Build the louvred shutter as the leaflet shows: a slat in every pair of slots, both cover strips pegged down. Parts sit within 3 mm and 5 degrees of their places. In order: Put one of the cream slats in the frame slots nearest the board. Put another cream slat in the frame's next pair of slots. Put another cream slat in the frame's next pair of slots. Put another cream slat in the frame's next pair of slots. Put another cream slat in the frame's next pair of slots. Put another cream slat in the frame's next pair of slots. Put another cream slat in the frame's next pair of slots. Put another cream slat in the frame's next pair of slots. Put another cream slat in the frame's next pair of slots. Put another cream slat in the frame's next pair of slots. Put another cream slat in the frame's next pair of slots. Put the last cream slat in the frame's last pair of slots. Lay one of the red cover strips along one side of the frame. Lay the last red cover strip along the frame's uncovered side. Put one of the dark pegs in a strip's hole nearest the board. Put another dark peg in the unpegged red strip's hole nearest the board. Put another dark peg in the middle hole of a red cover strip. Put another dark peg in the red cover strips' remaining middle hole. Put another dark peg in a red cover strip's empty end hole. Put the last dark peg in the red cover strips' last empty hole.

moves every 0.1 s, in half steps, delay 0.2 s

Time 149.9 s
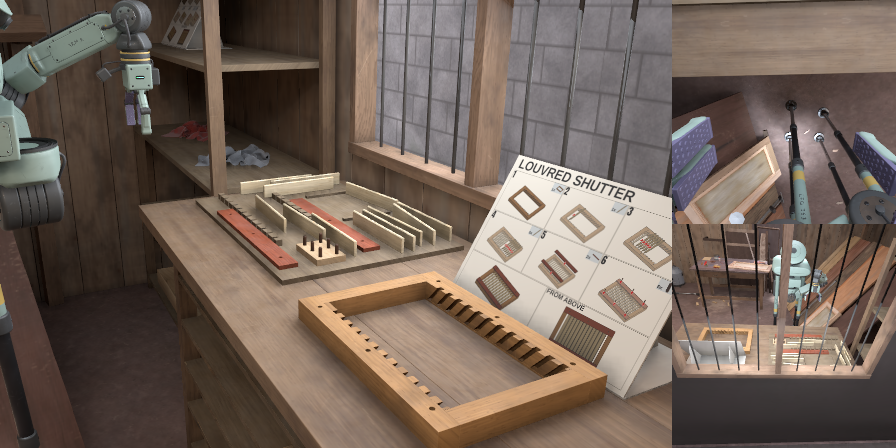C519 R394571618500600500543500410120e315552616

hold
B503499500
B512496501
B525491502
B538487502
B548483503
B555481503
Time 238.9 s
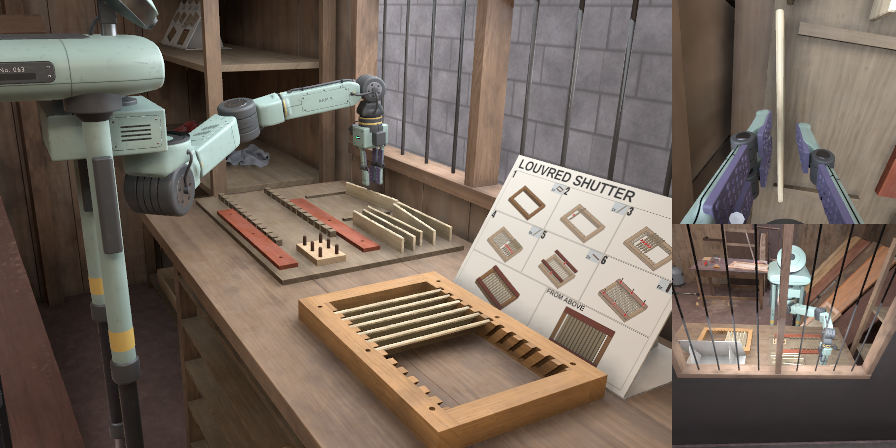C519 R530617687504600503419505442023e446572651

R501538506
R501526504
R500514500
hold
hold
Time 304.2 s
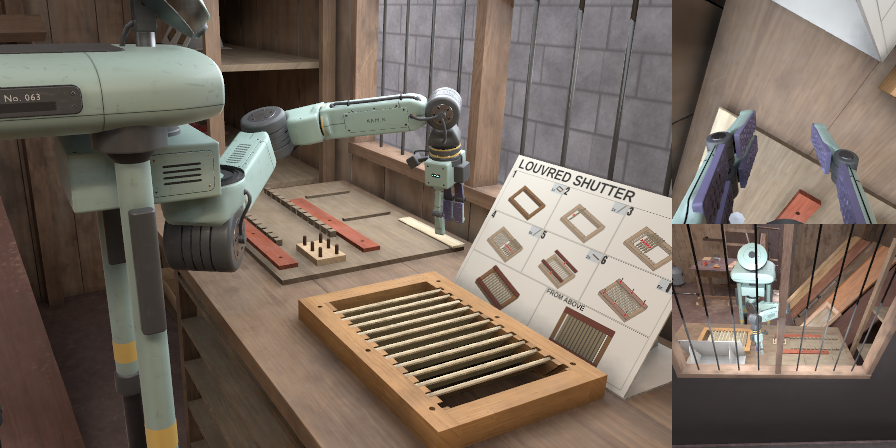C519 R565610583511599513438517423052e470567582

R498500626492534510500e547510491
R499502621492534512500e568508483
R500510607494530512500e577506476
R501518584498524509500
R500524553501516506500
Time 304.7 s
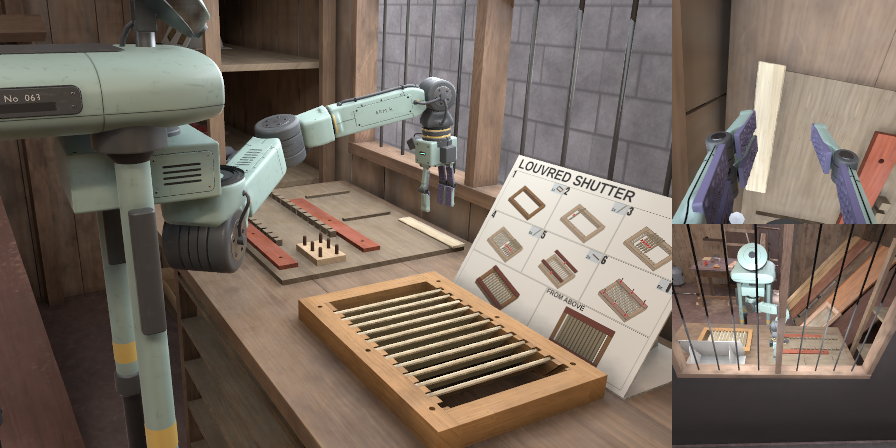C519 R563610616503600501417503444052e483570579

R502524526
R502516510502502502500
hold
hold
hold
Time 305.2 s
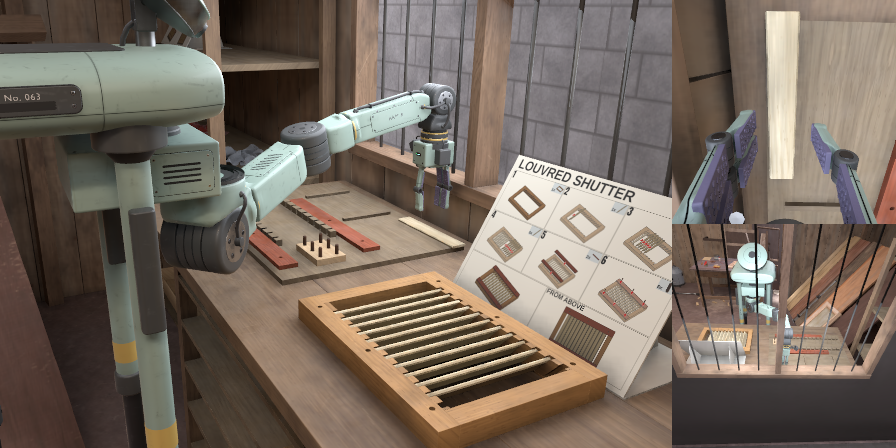C519 R563615626500600499412500453052e491573576

hold
hold
hold
R502500498
hold
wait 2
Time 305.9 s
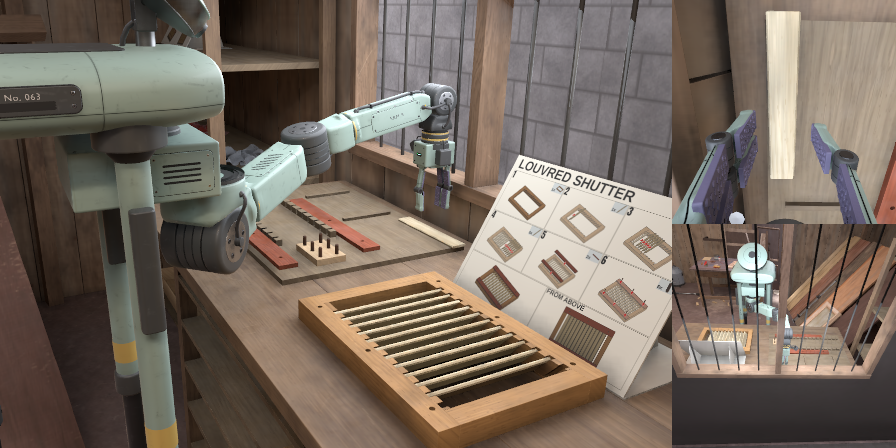C519 R563615626500600500412500452052e490572576

R500510500
R502524500
R502544502
R502554502
R500552502
R498540502
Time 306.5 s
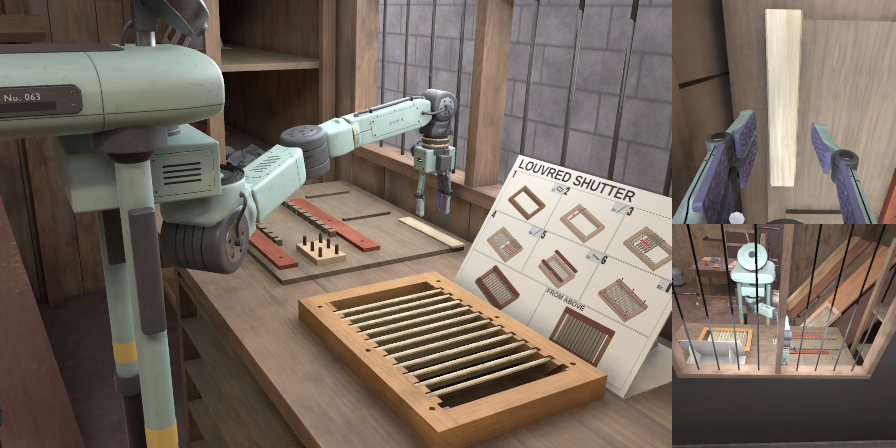C519 R564621626500600500412500452052e489577578

R500530500
R500522500
R500514500
hold
hold
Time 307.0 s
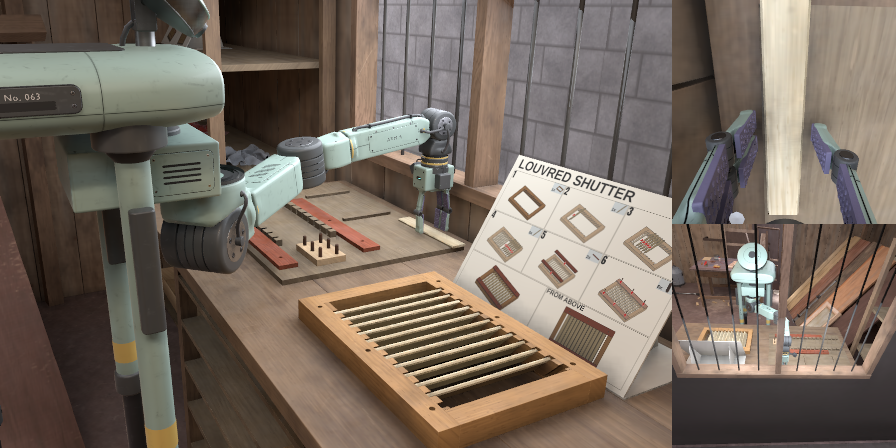C519 R564630626500600500412500452052e488581579

R500498500500500500460
R500500500500500500460
R500500500500500500460
R500500500500500500460
R500500500500500500462
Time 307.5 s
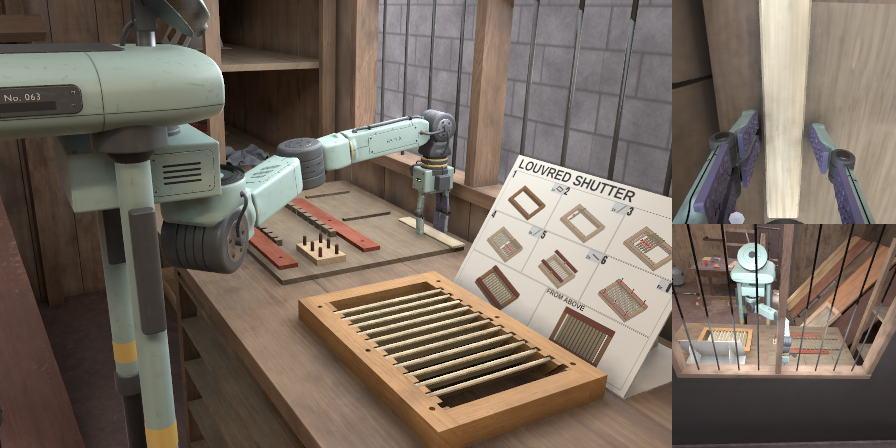C519 R564630626500600500412500452041e488581579

hold
hold
hold
R500490500e502484498
R500478500e501482496
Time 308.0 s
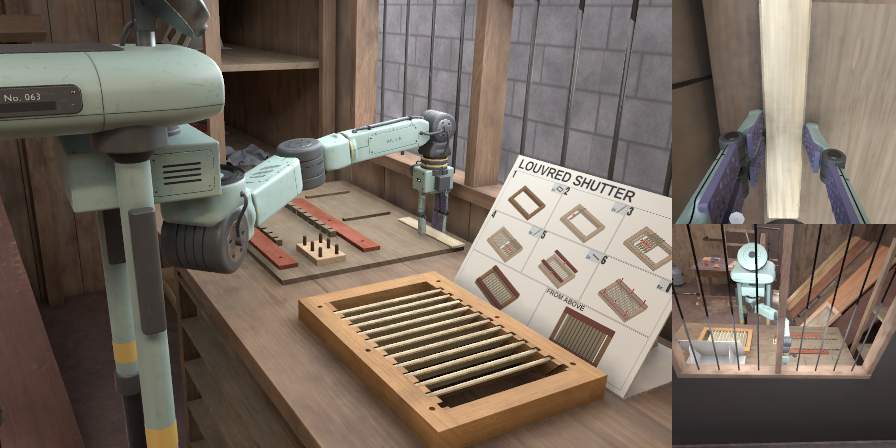C519 R564630626500600500412500452037e488581579

R500458500e505478493
R500448500
R500440500
R502444498
R500454498
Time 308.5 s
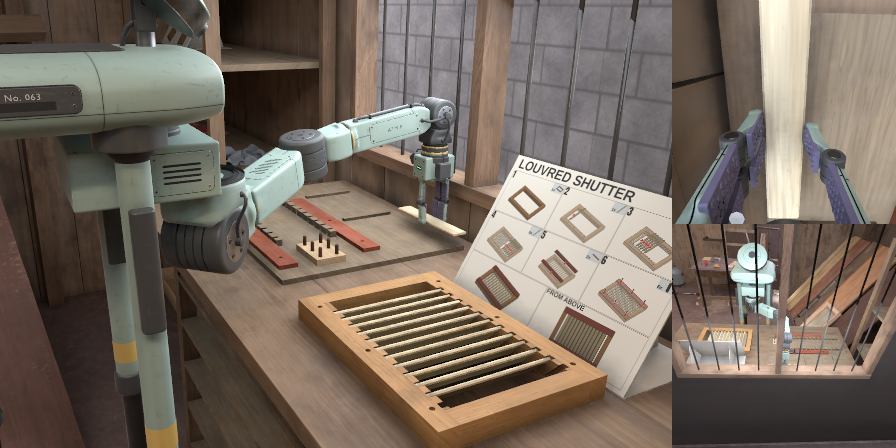C519 R564620626500600500412500452037e490575577

R500470500
R500484502
hold
R500500500
hold
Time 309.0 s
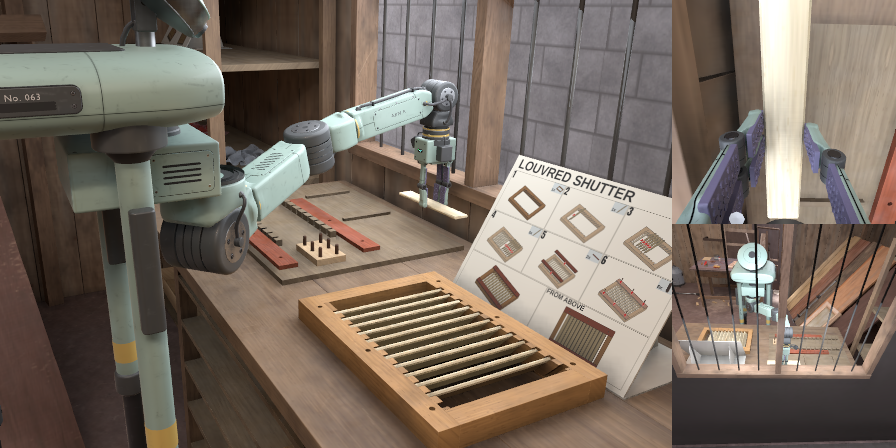C519 R564612626500600500412500452037e492572575

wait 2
B499498500
B496494500
B490489500
B485483500
B480477500
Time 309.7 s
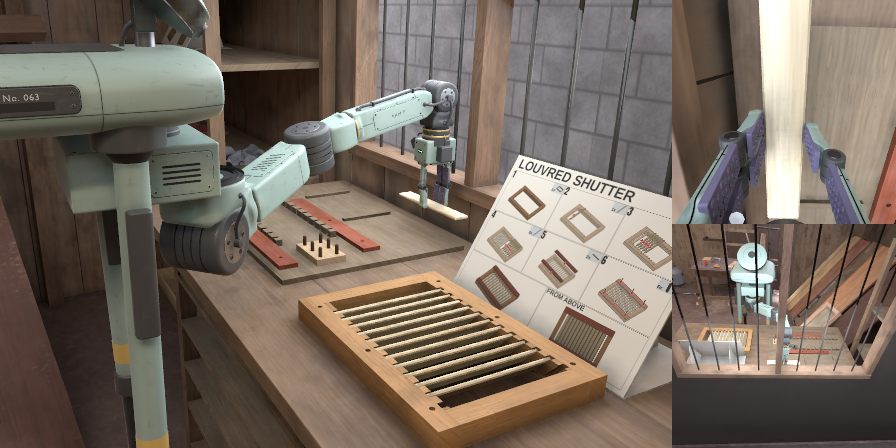C519 R563613623500600500412499452037e492572573

B476471501
B472467501
B469463501
R500498498 B467461500
B465458500
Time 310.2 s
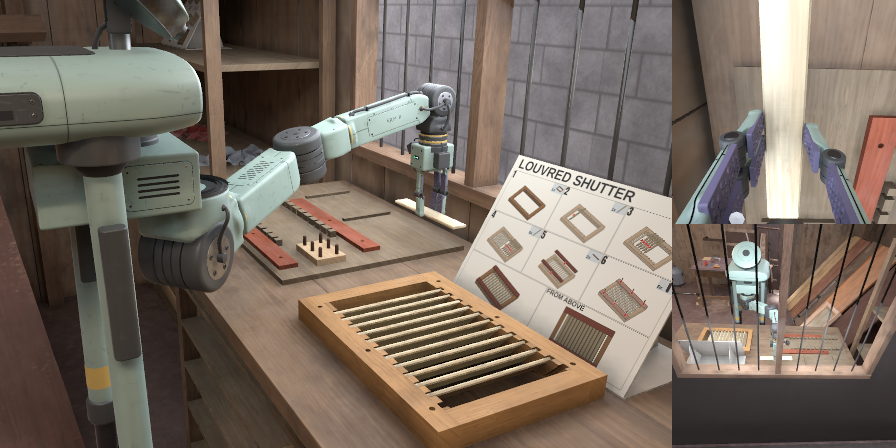C519 R558613604500600500412500452037e487572553

B463456501
B463456501
B464457501
B465459500
B466460501
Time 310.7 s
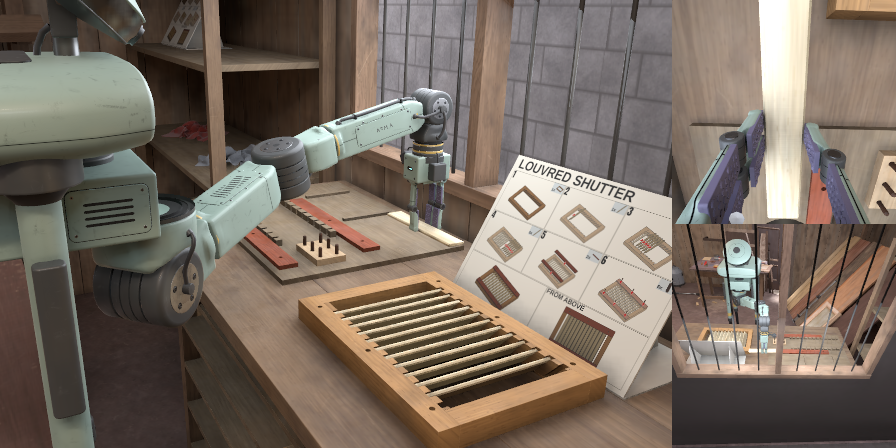C519 R552612576500600500412500452037e480572525

B469463501
B473467501
B476472500
B480477500
B484482500
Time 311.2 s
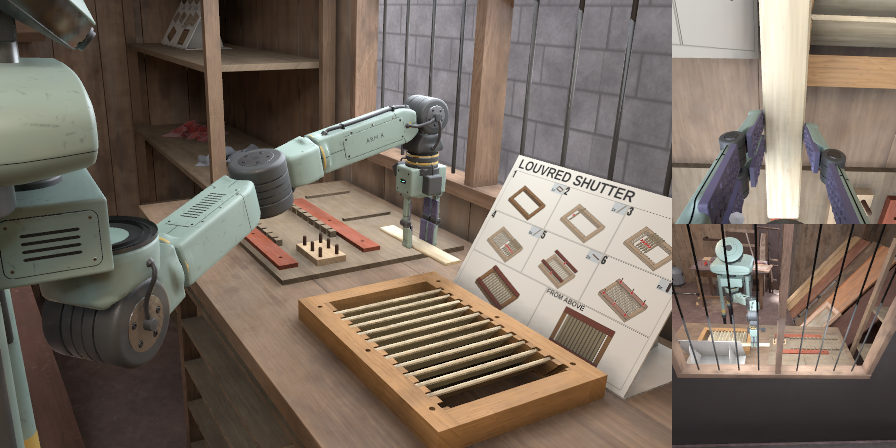C519 R546612553500600500412500452037e475572502

B490487500
B495494500
hold
hold
hold
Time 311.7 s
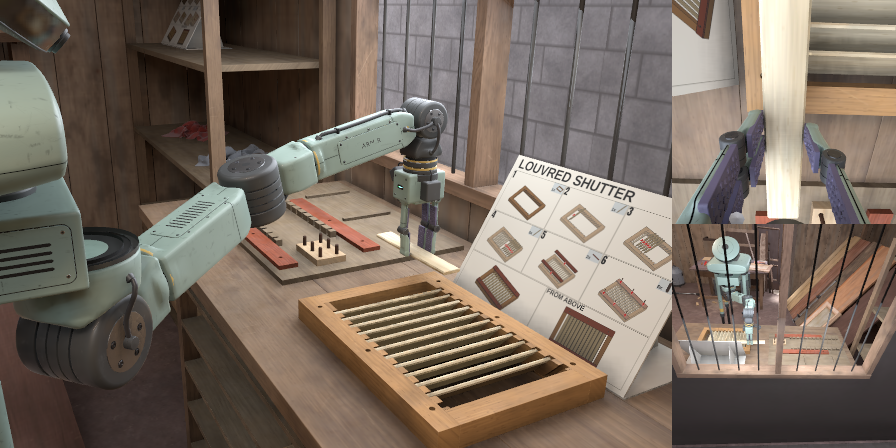C519 R545612545500600500412500452037e473572495

hold
hold
hold
R503500485500494500500
R509498467500486500500
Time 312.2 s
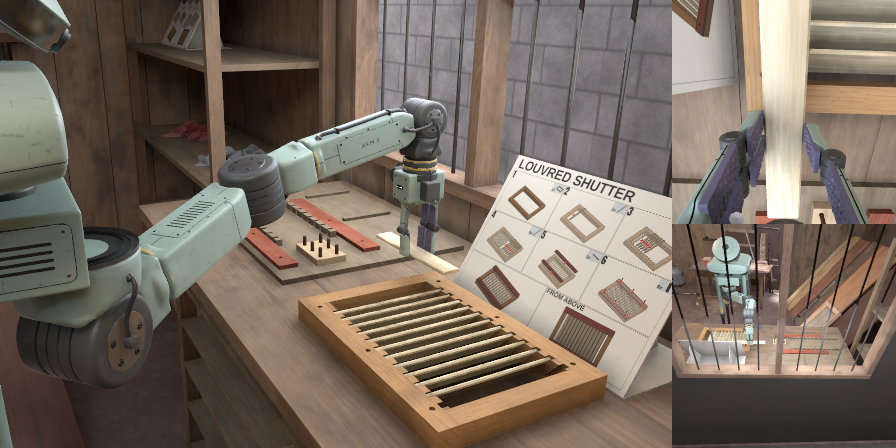C519 R545613546500600500412500452037e473572495

R515496441500476500500
R523496419498466500500
R529496393498456500500e479496507
R533496376498448500500e488492503
R533494367498446500500e498490498
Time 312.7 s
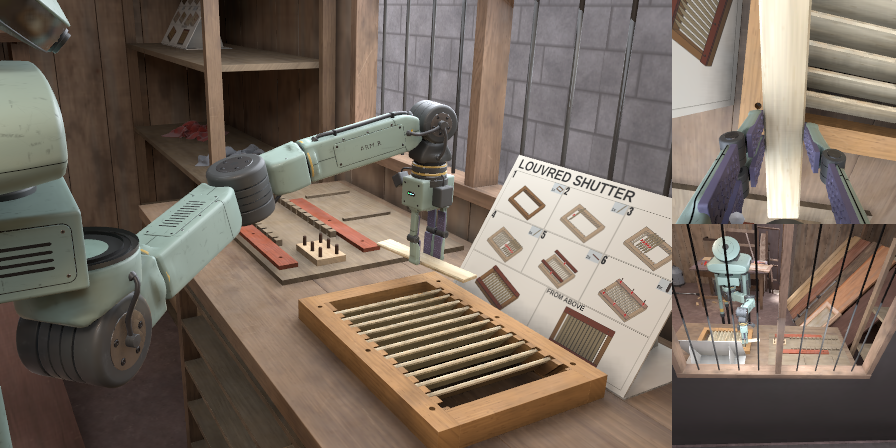C519 R549612529500600500427500432037e467572497

R533494365498444500500e509490494
R534494363498444500500e520490489
R537494364498444500500e529486483
R537494366498444498500e536484479
R536494362498442498500e542484476
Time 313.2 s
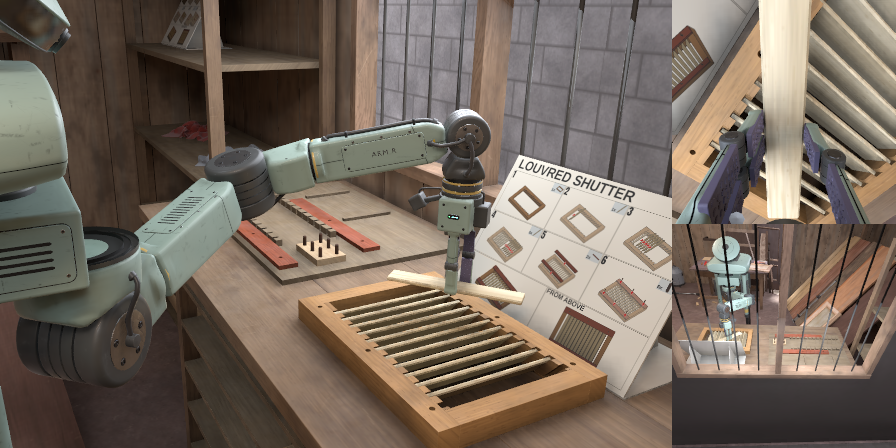C519 R558611494500600500468500405037e470569495

R535494367498444500500e547484471
R535494365498444500500e555480463
R535498367498444500500e556482459
R534500369500446498500e556486457
R530510389500452500500e550492460
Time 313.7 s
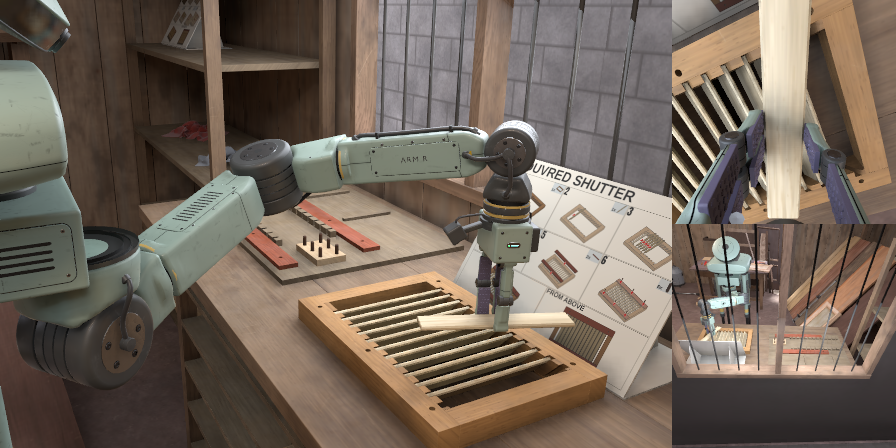C519 R567610459500600500518500402037e483564487

R524522408498462500500e541500466
R516530443498476498500
R508532472500486498500
R502520491
hold
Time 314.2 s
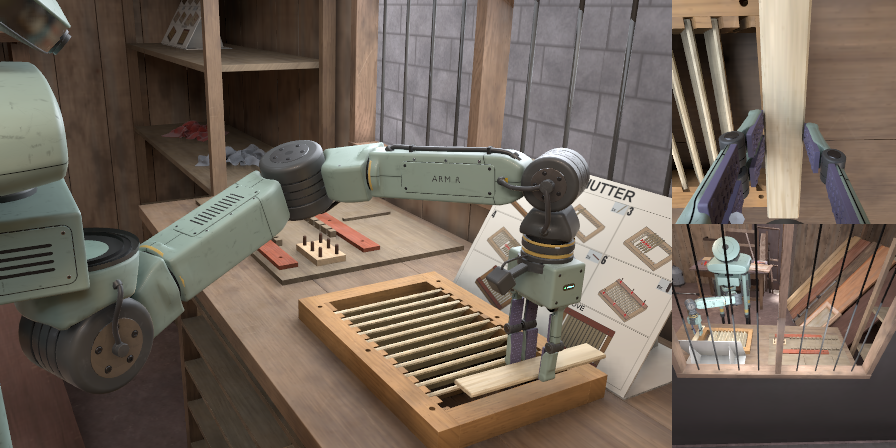C519 R573615439500600500546500411037e492564480

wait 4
R500500502
hold
R500500502
hold
hold
R498508498
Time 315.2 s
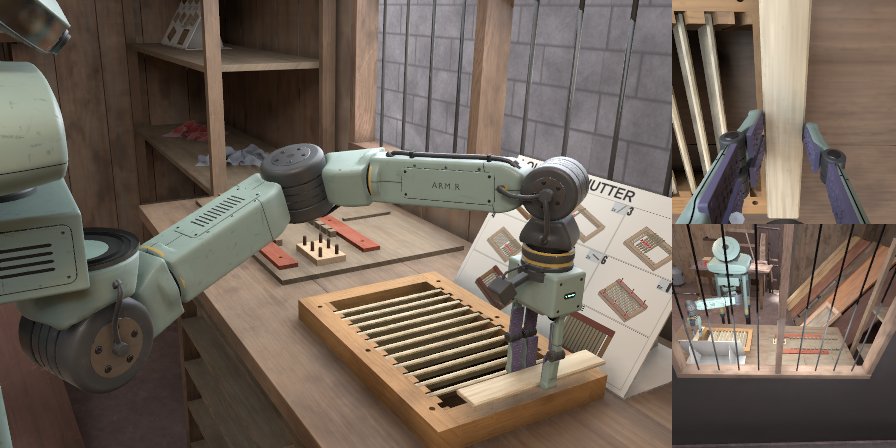C519 R573616439501600500546499411037e492565480

R495516497
R493526497498500500500
R493530497
R495528497
R498520498500500500510
R500510498
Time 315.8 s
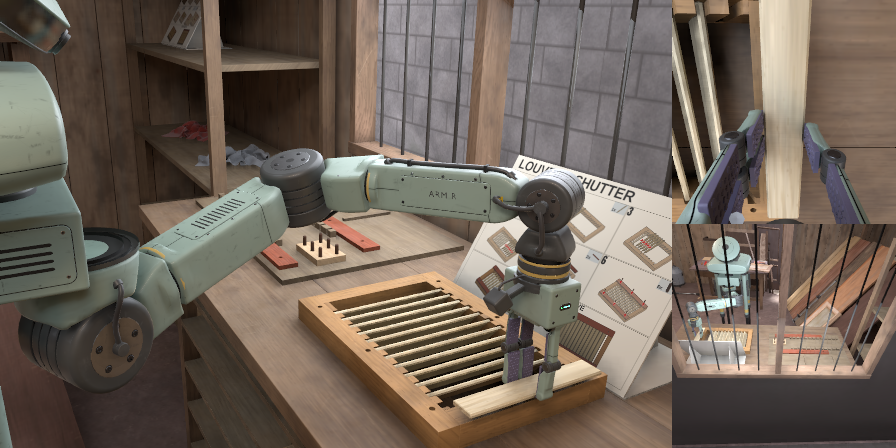C519 R571621439500600499546499411037e491568482

R500504500
hold
hold
hold
R500486500e499486496
R500474500502500502500
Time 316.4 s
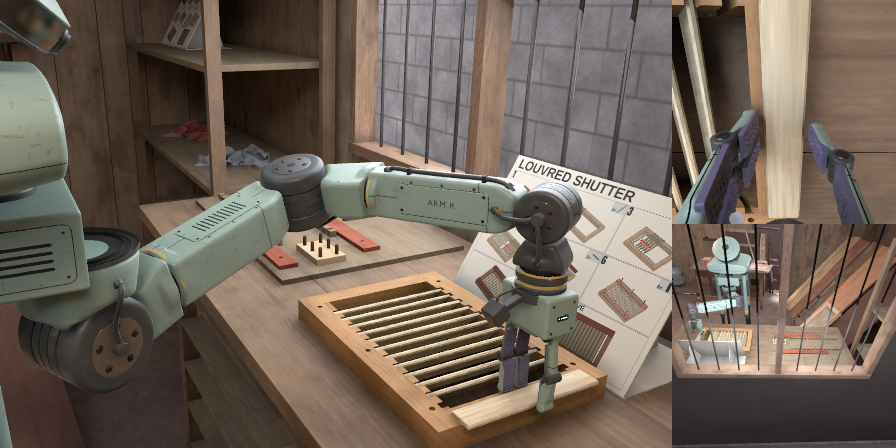C519 R571623439500600499546499411047e491569482

R502472498509500504500
R503480493516500509482
R505492493523500513500
R505500493526500515500
R505502493528500514500
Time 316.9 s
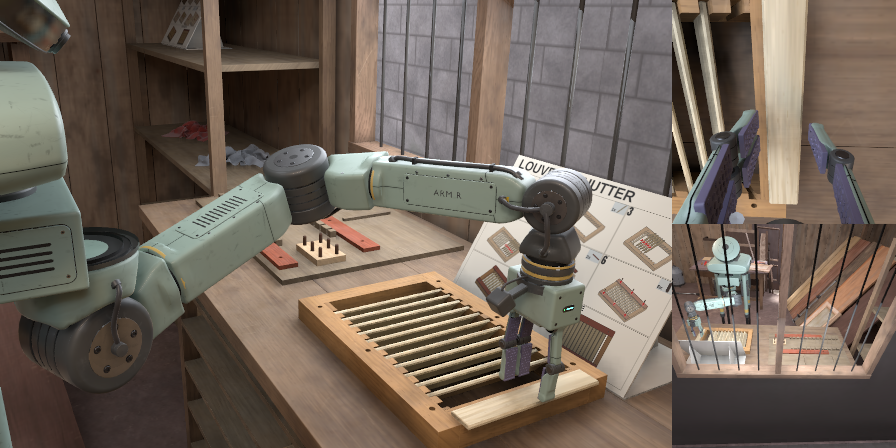C519 R572618438496600507546508412045e496563476

R503502493528500514500
R504502491528500514500e539488444
R504504491528500514500e536490443
R504502491528500514500
R505502493528500514500
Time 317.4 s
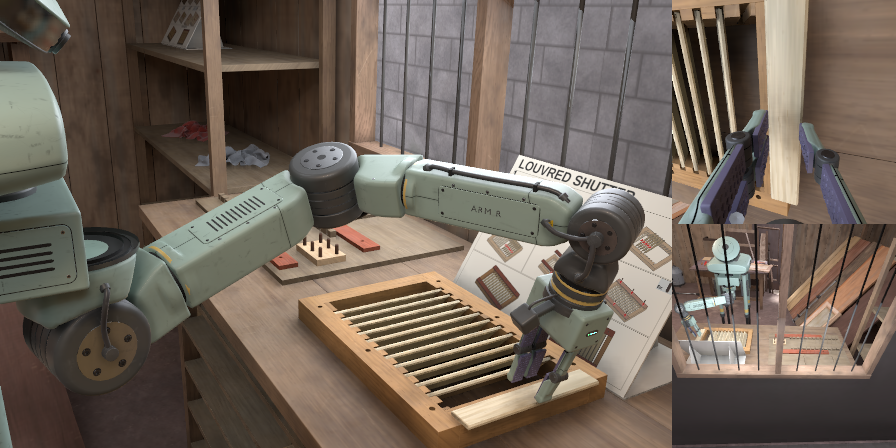C519 R573619436483594530543535417029e506560462

R505502493527500512500
R504502491528502514500
R504502491528502514500e528494432
R504504491528500514500e523480421
R505510493527500512500e519484422
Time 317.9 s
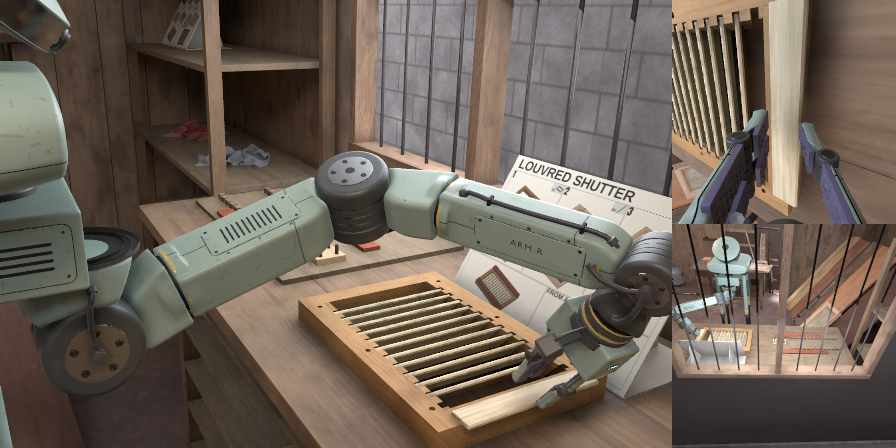C519 R574619434472581552537559428029e514562446

R503518493523500511500e521500432
R498526502514500507500e511506467
R494526512
R490518521
R488506521
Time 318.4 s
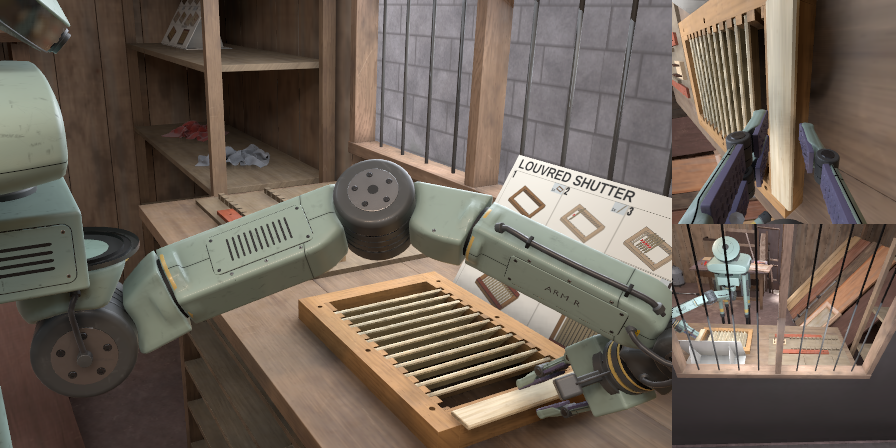C519 R574624433465566566531575441029e518561434

R493496514
R497492507
R498490502
R498488502
R498488502
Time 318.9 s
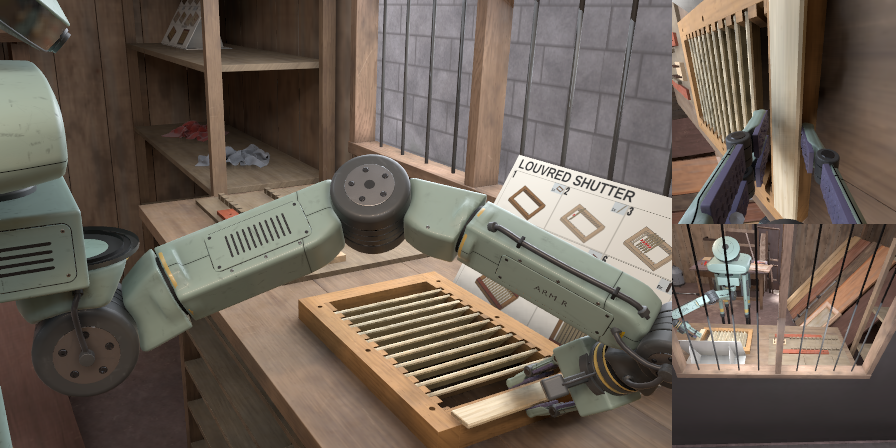C519 R572624437465567566531575441029e517559437

R500488502
hold
hold
hold
R500500500502500500471
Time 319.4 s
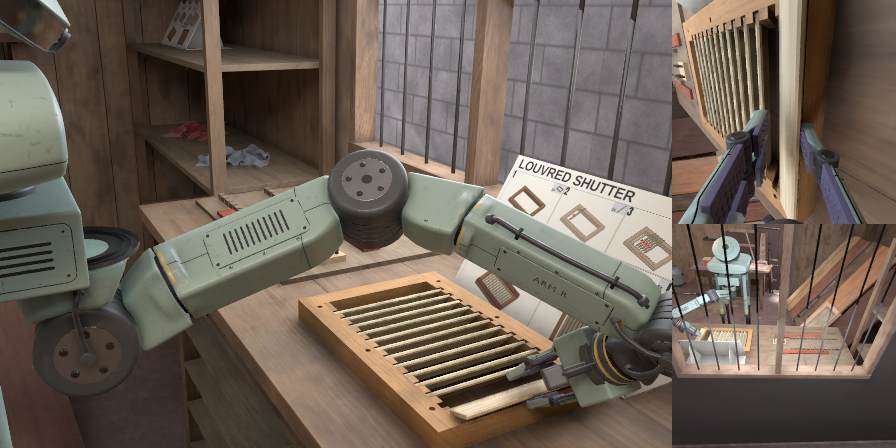C519 R572622437465567566531574441029e516558438

hold
hold
hold
hold
hold
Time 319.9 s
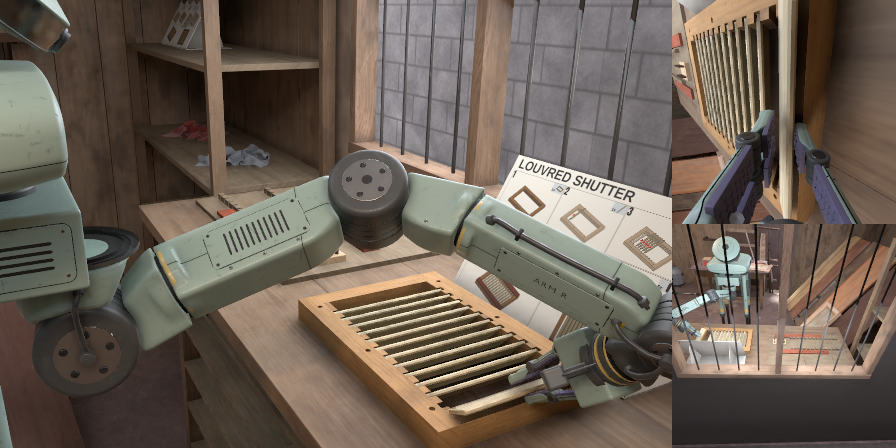C519 R572622437465566566531575441009e516558437

hold
hold
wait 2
R500486500
R498472500498500498500
R497464505489498498500
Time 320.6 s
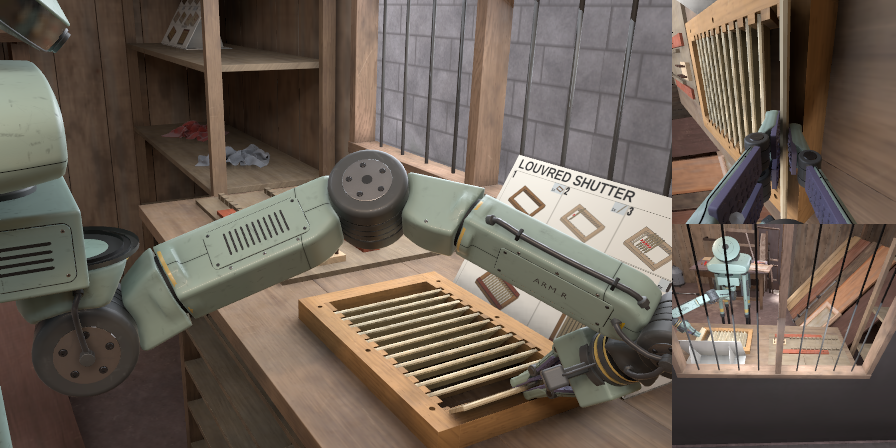C519 R572622437465566566531575442006e516558437

R494470508481498496500e481470523
R496486509480496494500
R495504507485496495500
R497510505489498498500
hold
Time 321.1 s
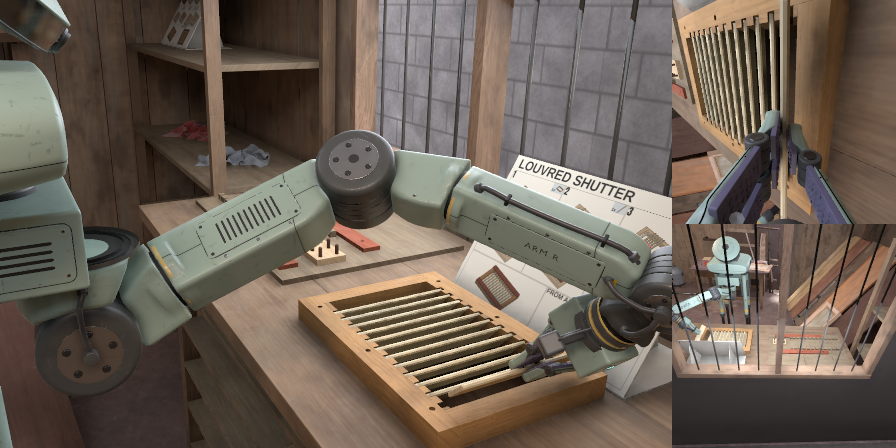C519 R571615438466575558534567434006e512553443

hold
hold
R499506504
R496514511498498500500
R495516513
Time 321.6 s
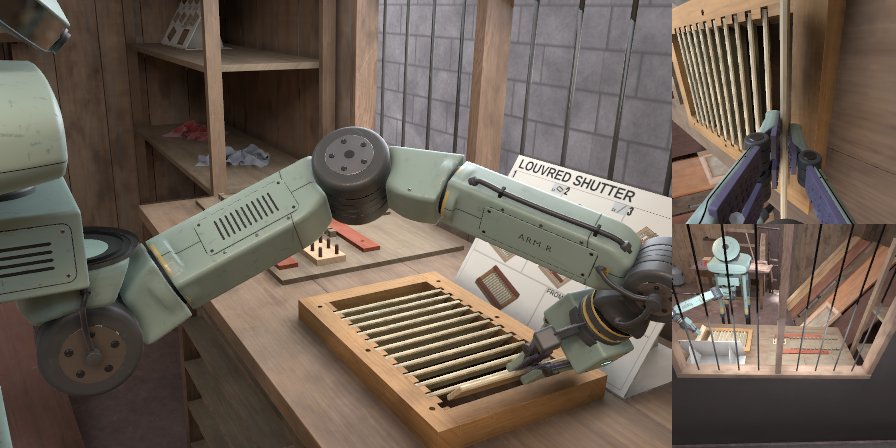C519 R571616439466577555535564432006e511553444

R496514511498498500500
R498512511
R498510511500502500500
R496510509502504498500
R494512508503506493500
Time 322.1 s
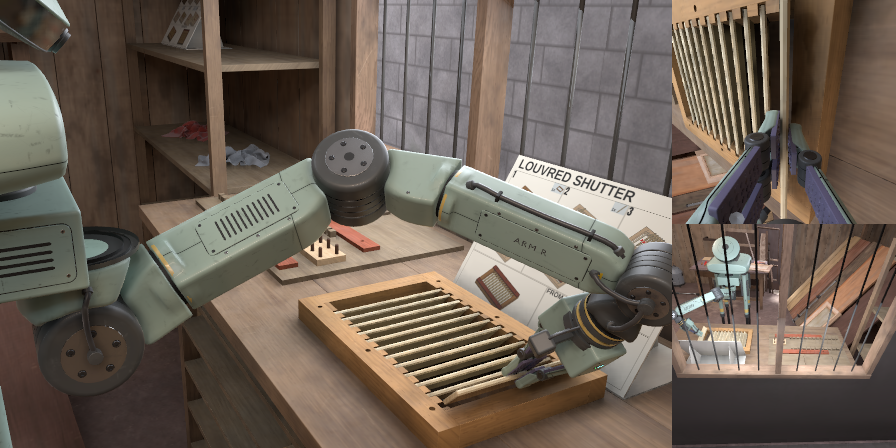C519 R570620442466577553536563431006e511554447

R493510506503504493500
R495506503503504495500
hold
hold
hold
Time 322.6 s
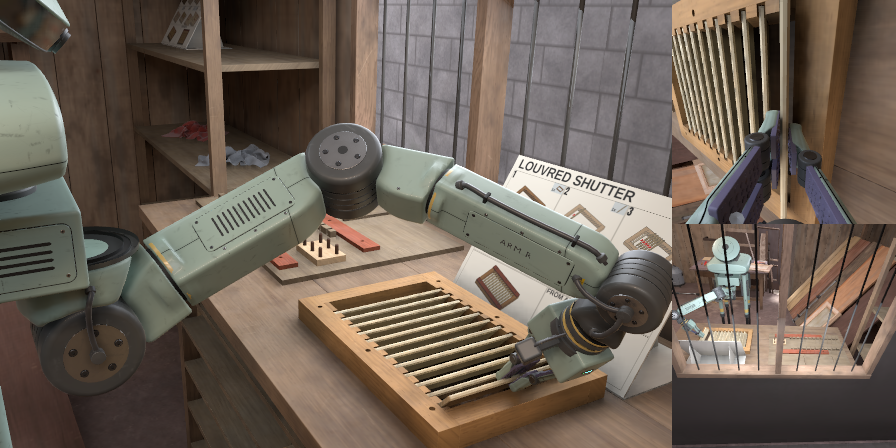C519 R568622443471577557535564431006e509552450

R500500500500500500510
R500500500500500500506
hold
hold
hold
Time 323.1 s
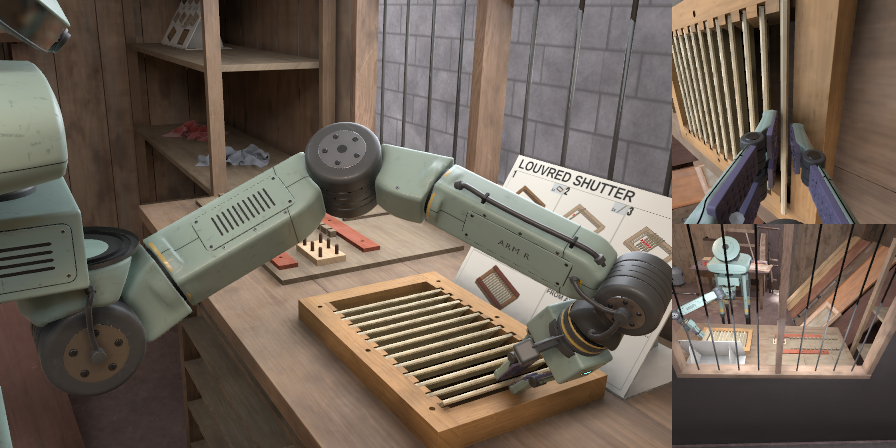C519 R568622443471577557535564431012e509552450

hold
R505490493
R509478484
R514462470e506490472
R517452465e508488463
R517454467
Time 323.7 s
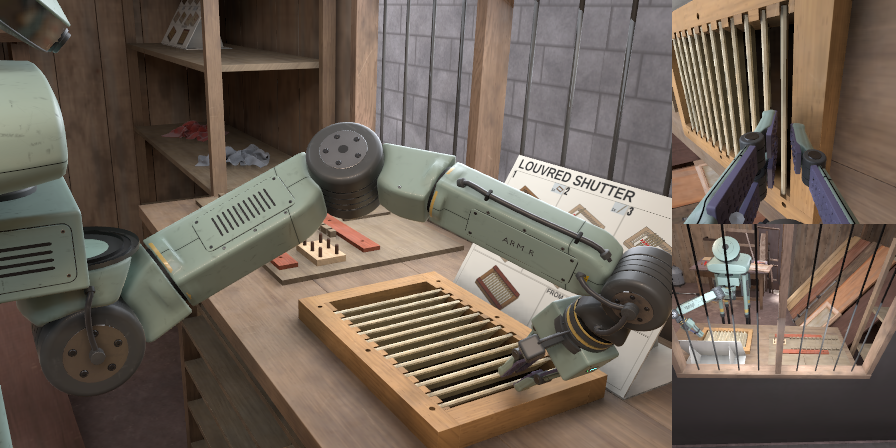C519 R570618440471577556535563431012e510552447

R512468479
R506486488
hold
hold
hold
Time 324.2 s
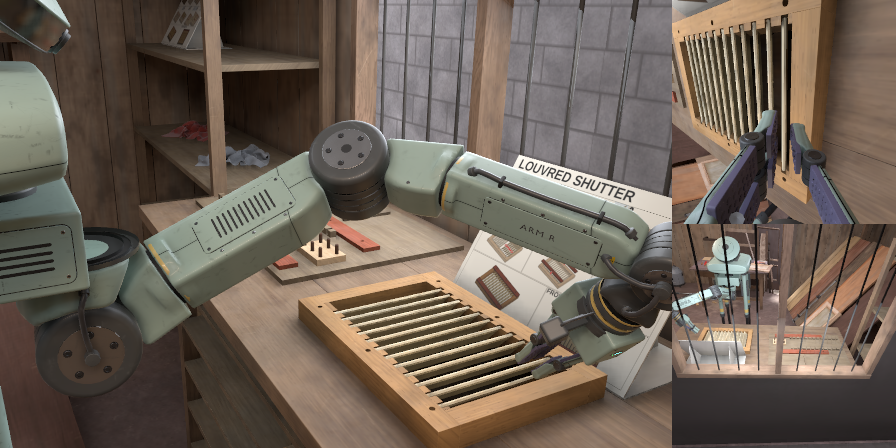C519 R573611435471577556535564431012e511550442

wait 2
B501503500
B503508500
R500500502 B506514500
B509519500
B511524499
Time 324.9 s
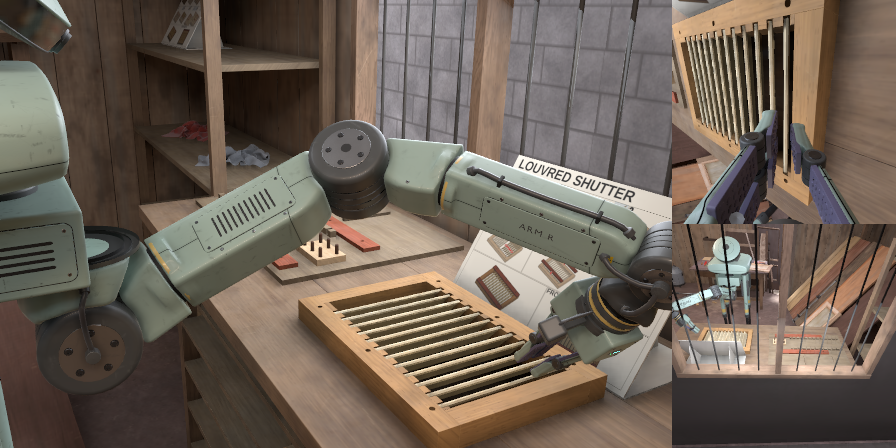C519 R572611438471577557535564431012e511550445

B513529499
B514534499
B515537499
B517539499
B518542499
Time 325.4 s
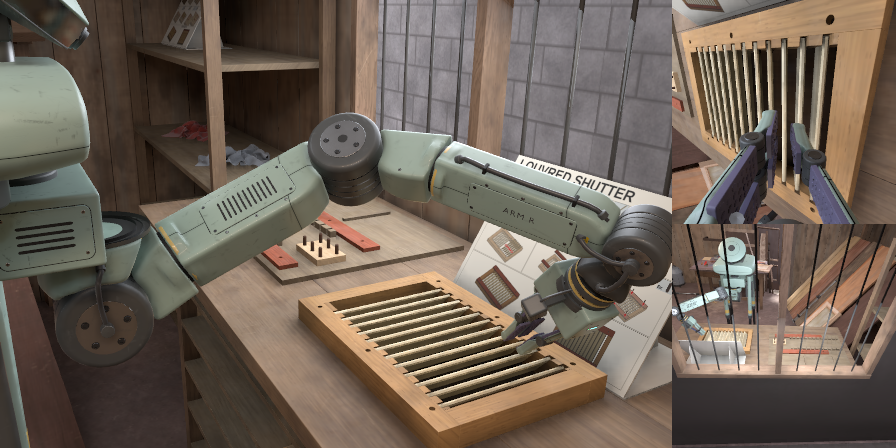C519 R571611455471577557535564431012e510550461

B519543500
B519545499
B519544499
B519544499
B517541500
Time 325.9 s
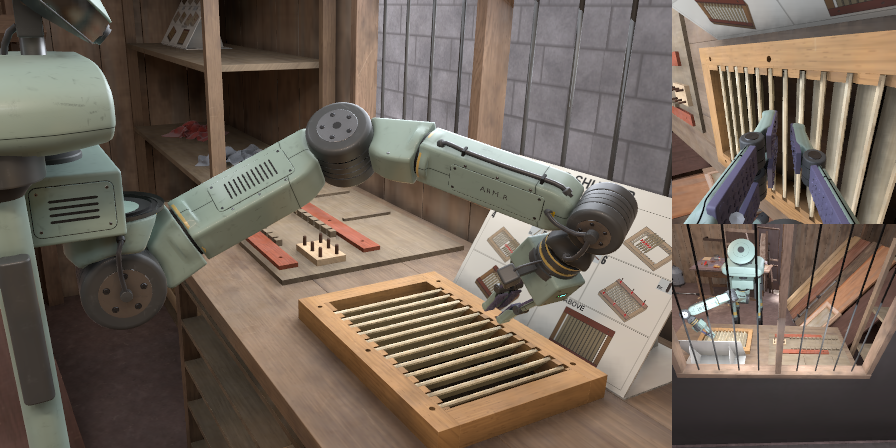C519 R570611478471577557535564431012e508550485

B516538499
B515535499
B515533499
B513529500
B510524500
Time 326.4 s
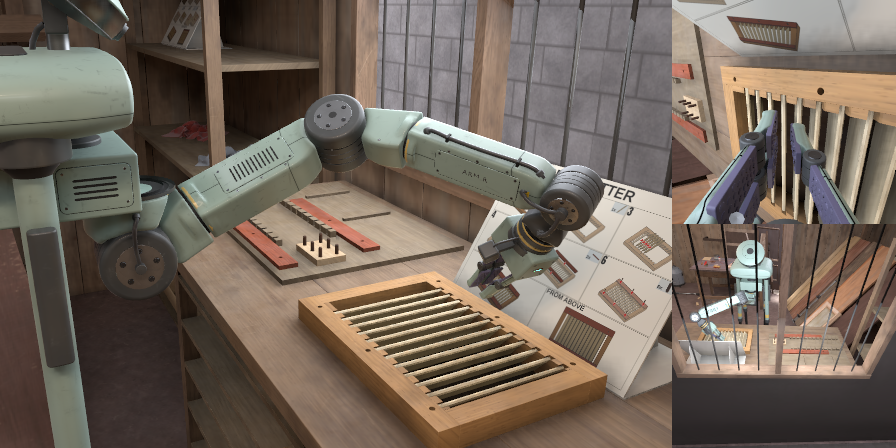C519 R568611500472577557535564431012e507550506

B508519499
B505513499
B503507500
hold
hold
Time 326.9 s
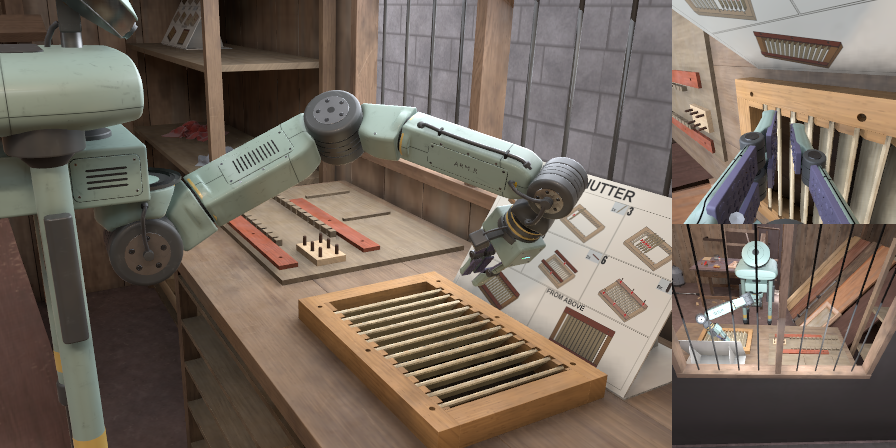C519 R567611509472577557535563431012e506550516

hold
hold
hold
R493500514498506498540
R486500530495512497540
R475500553491520498540e457480571
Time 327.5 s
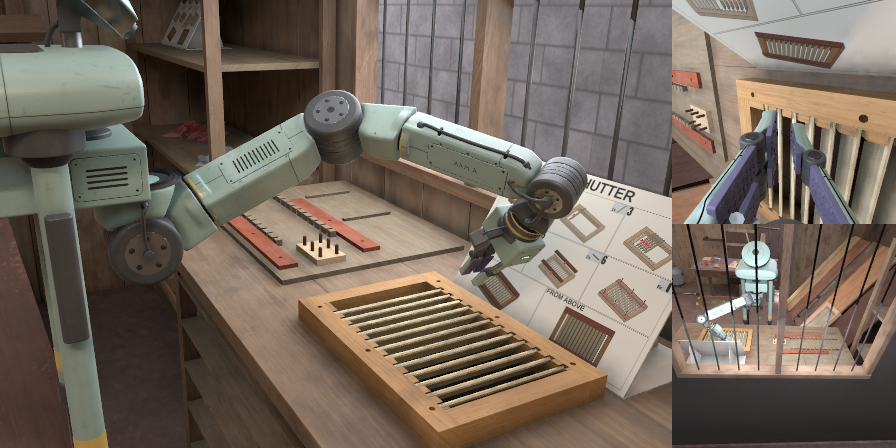C519 R567611509472577557534563431012e505550517

R465502572487530497540e440490604
R454504595483538496534e415510642
R447502610481544496500e395534659
R443500620479548497500e376534647
R441502620477548499500e365544629
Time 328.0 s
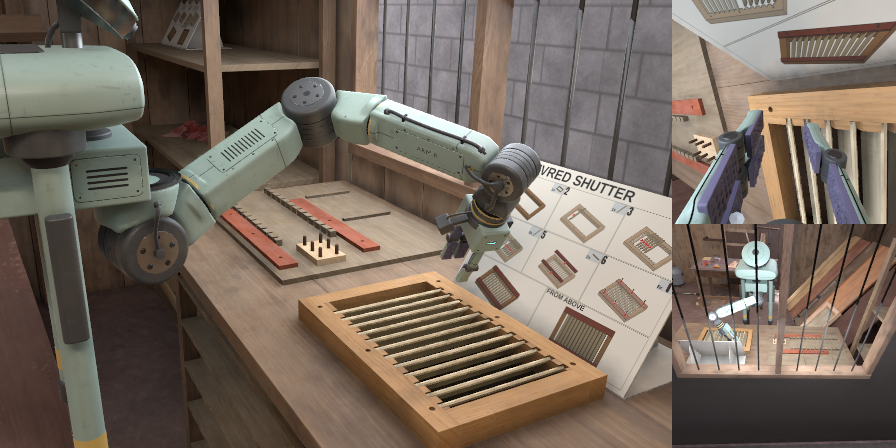C519 R559612527489584553517555418048e487550546

R441502620478548501500e362548607
R439504620478548503500e361546585
R441504618479550507500e369540563
R440502616479550509500e383540545
R440502622480550511500e397542534
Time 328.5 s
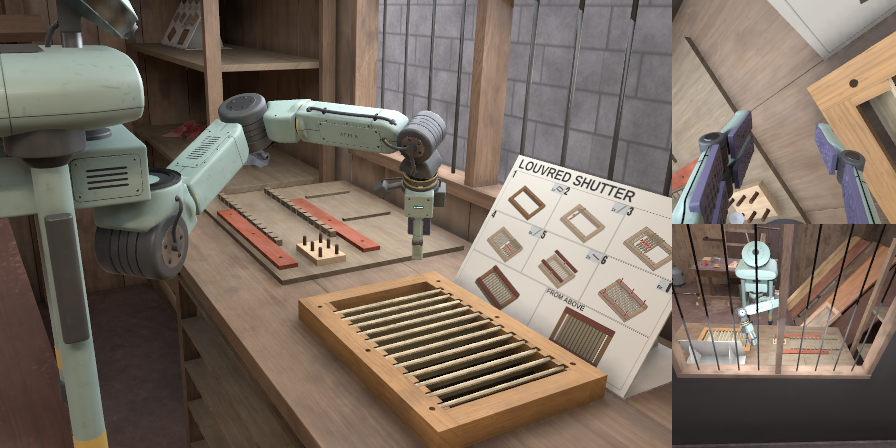C519 R544612557509593536478537410060e452561572

R439502620482548510500e417542523
R440502616482548512500e437524512
R437504619483550514500e454516506
R440504614485550516500e480514504
R443508611489548515500e497518505
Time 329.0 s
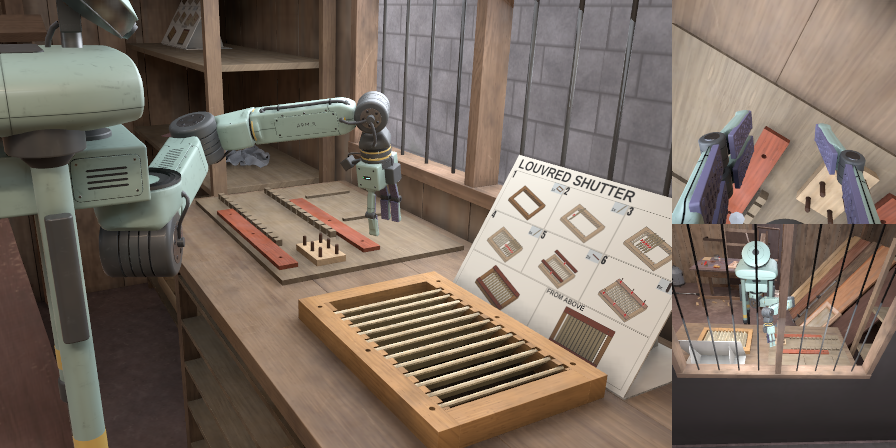C519 R528613589511598513437517424060e431569578

R449514600491542514500e509516504
R459524579492534512500e511514502
R473528553496522509500
R488526527501512506500
R496518509
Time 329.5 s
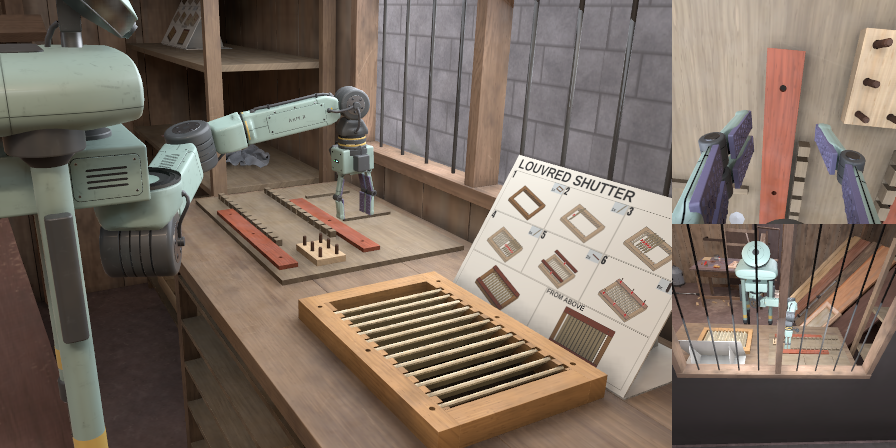C519 R514616614502600499413502451060e432574579

hold
hold
R500500500500500500500
hold
hold
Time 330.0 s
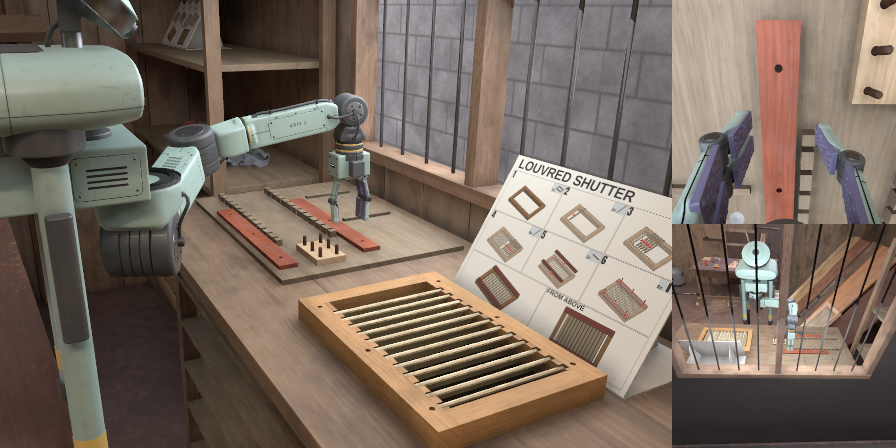C519 R513619616500600500411500454060e432575579

R503508503
R504520507
R504536509
R504544509
R501542506
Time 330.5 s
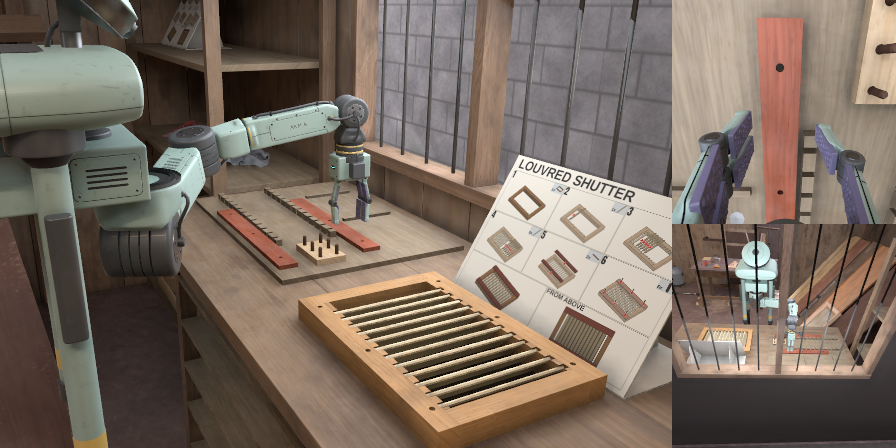C519 R514622617500600500411500454060e433577579

R500530502
R500516500500500500500
hold
hold
R500498500500500500460
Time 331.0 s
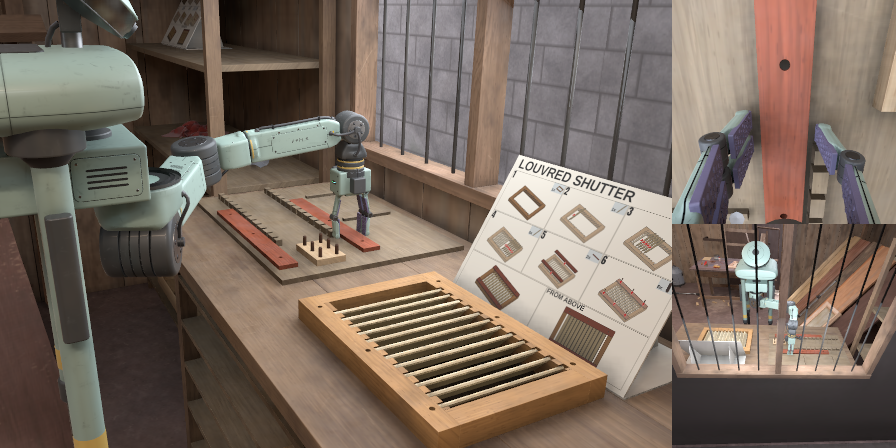C519 R514630618500600500411500454060e433581580

R500498500500500500460
R500500500500500500460
R500500500500500500460
R500500500500500500460
R500500500500500500490
